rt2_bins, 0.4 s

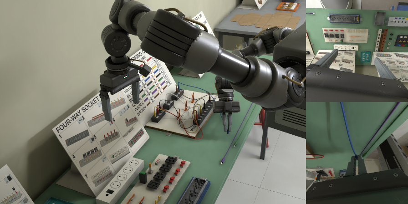R 413 -123 45, -37 48 -80, -76 -65 -4, 8. L 450 470 429, 0 0 -100, 0 100 0, 110. Base. Camera -252 1170 998, 56 -67 -49, -78 -62 -5

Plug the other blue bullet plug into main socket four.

0 145 102 158 119 92 153 254 128 128 128 128 128 128 0 128 128 128
